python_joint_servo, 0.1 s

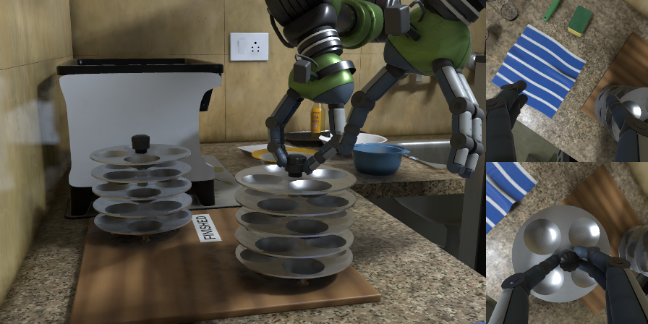R joints -43 22 77 29 -90 82, 482 188 1028, 30 3 -95, 72 -67 20, 20, tips 0 -18 144, 12 18 146, -12 20 146. L joints 36 -5 117 43 -99 83, 452 391 1078, 31 15 -94, 42 -91 -1, 120, tips 0 69 145, 12 -68 147, -12 -68 147. Torso joints 828. Camera 769 871 1188, -28 -93 -22, -96 29 0
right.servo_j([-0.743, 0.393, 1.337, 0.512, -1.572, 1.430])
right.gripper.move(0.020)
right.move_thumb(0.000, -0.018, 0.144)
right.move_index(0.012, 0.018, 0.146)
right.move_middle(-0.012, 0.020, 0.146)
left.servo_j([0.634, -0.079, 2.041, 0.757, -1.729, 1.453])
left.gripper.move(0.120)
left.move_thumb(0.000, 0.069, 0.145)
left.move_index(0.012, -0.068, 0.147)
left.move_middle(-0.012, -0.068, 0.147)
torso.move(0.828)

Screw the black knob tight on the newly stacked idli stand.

right.servo_j([-0.814, 0.364, 1.365, 0.280, -1.251, 2.143])
right.gripper.move(0.005)
right.move_thumb(0.000, -0.005, 0.139)
right.move_index(0.012, 0.006, 0.142)
right.move_middle(-0.012, 0.008, 0.142)
left.servo_j([0.632, -0.078, 2.042, 0.756, -1.729, 1.455])
left.move_thumb(0.000, 0.069, 0.146)
